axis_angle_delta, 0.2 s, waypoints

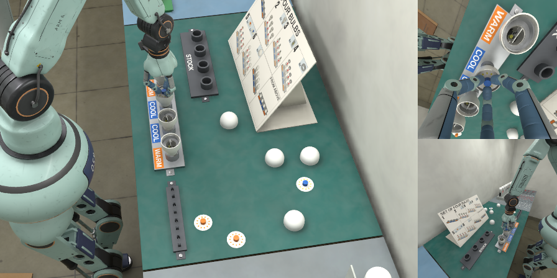R 316 215 96, 0 0 -100, 100 2 0, 15, tips 0 -15 147, 13 8 146, -14 8 146. Base. Camera 315 -915 1265, 7 62 -78, 99 -14 -2

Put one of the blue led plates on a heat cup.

position: 0.0 0.0 0.0; rotation: -0.69 -0.71 0.15 0.4; gripper: 1.9; thumb: 0.0 -0.2 0.0; index: 0.2 0.1 0.0; middle: -0.2 0.1 0.0
base: 0.1 0.0 0.0
